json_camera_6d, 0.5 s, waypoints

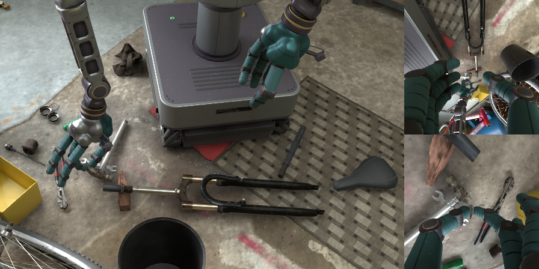R -423 109 1632, -23 78 58, -72 27 -64, 4, tips 0 -18 231, 37 124 232, 0 14 233, -37 128 231. L 159 -131 1293, -34 65 68, -6 71 -70, 59, tips 0 45 232, 37 -42 235, 0 -42 235, -37 -41 235. Camera 1402, 7 -64 -76
{"right": {"position": [-0.423, 0.109, 1.632], "rotation": [0.653, 0.567, -0.502, -0.722, 0.267, -0.638], "gripper": 0.004, "thumb": [0.000, -0.018, 0.231], "index": [0.037, 0.124, 0.232], "middle": [0.000, 0.014, 0.233], "ring": [-0.037, 0.128, 0.231]}, "left": {"position": [0.159, -0.131, 1.293], "rotation": [0.937, 0.283, 0.206, -0.059, 0.708, -0.704], "gripper": 0.059, "thumb": [0.000, 0.045, 0.232], "index": [0.037, -0.042, 0.235], "middle": [0.000, -0.042, 0.235], "ring": [-0.037, -0.041, 0.235]}}

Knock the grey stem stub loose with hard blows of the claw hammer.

{"right": {"position": [-0.422, 0.103, 1.609], "rotation": [0.687, 0.522, -0.505, -0.665, 0.173, -0.726], "gripper": 0.000, "thumb": [0.000, -0.001, 0.224], "index": [0.037, 0.124, 0.232], "middle": [0.000, -0.012, 0.221], "ring": [-0.037, 0.124, 0.233]}, "left": {"position": [0.159, -0.131, 1.293], "rotation": [0.937, 0.282, 0.206, -0.059, 0.708, -0.704], "gripper": 0.059, "thumb": [0.000, 0.045, 0.232], "index": [0.037, -0.042, 0.235], "middle": [0.000, -0.042, 0.235], "ring": [-0.037, -0.042, 0.235]}}
